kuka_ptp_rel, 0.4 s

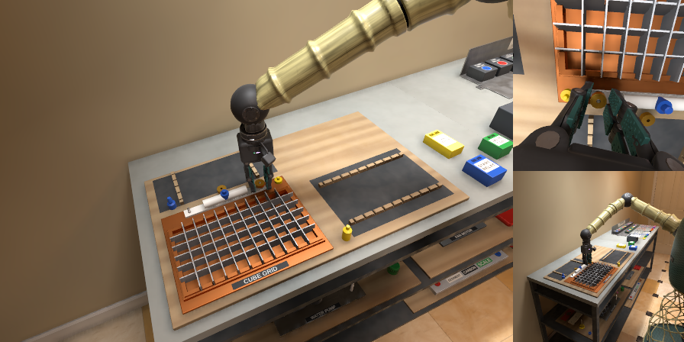R joints 119 30 44 96 -64 -60 -97, 793 -162 912, 0 0 -100, 57 82 0, 30. Torso joints 619. Base. Camera 340 217 1490, 57 -47 -68, -69 -71 -9

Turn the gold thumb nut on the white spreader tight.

PTP_REL {A1 0.00, A2 0.00, A3 -0.03, A4 -0.02, A5 -0.05, A6 0.02, A7 -0.19}
GRIP(18.6)
